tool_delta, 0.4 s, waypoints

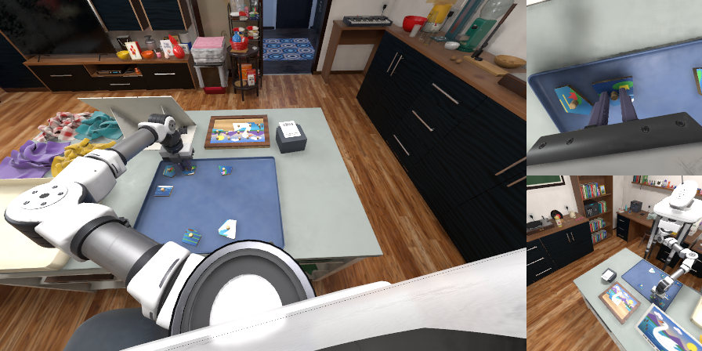R -333 585 483, 0 100 0, 100 0 8, 19. Base. Camera 612, 0 80 60, 100 0 0

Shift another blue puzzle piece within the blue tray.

R499499487500500500506 B500500500
